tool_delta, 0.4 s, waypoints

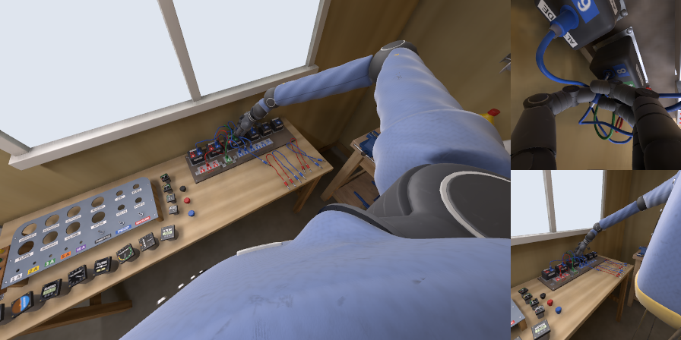R -115 759 799, -54 79 30, -16 25 -95, 0, tips 0 -13 159, 15 0 158, -15 13 161. Base. Head -24 57. Camera 865, 0 84 55, 100 0 0

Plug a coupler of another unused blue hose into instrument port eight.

R504502498500500500500t500510494i500496498m500490495 B500500500 E501500
